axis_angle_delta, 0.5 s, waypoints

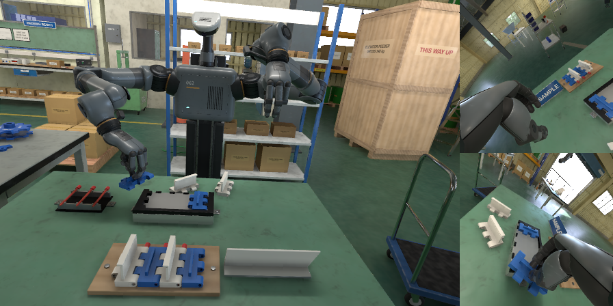R 612 -173 111, 1 4 -100, 39 92 4, 1, tips 17 37 123, 24 55 124, 6 53 124, -13 42 57. L 597 207 326, 0 0 -100, -100 0 0, 38, tips 17 -20 124, 26 -74 125, 6 -74 125, -13 -40 67. Base. Camera 1299 59 458, -93 6 -36, 4 100 8

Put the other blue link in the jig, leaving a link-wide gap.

right position: 1.5 7.4 -1.2; rotation: 0.02 -0.01 1.00 18.1; gripper: 0.0; thumb: 0.2 1.7 -0.7; index: -0.1 -0.9 -0.4; middle: 0.0 -0.9 -0.5; ring: 0.0 0.0 0.0
left position: -3.0 -7.7 -7.1; rotation: -0.27 -0.07 0.96 13.1; gripper: 3.8; thumb: 0.0 0.0 0.0; index: 0.0 -0.1 0.0; middle: 0.0 0.0 0.0; ring: 0.0 0.0 -0.1
base: 0.0 0.0 0.0
